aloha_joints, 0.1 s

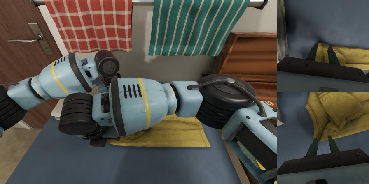R joints 116 -9 -93 94 76 -98 102, 390 110 824, 18 -13 -98, 1 -99 13, 34. L joints 106 27 -75 92 82 -94 62, 535 100 826, -5 -12 -99, 0 -99 12, 34. Torso joints 339. Base. Head 3 46. Camera 217 4 1241, 70 4 -72, 5 -100 0
[1.852, 0.475, -1.301, 1.600, 1.435, -1.639, 1.084, 0.31, 2.025, -0.163, -1.617, 1.646, 1.328, -1.718, 1.782, 0.31, 0.339, 0.000, 0.000, 0.000, 0.051, 0.797]

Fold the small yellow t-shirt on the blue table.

[1.853, 0.476, -1.301, 1.603, 1.432, -1.638, 1.089, 0.31, 2.027, -0.172, -1.617, 1.634, 1.331, -1.716, 1.787, 0.31, 0.338, 0.000, 0.000, 0.000, 0.051, 0.797]
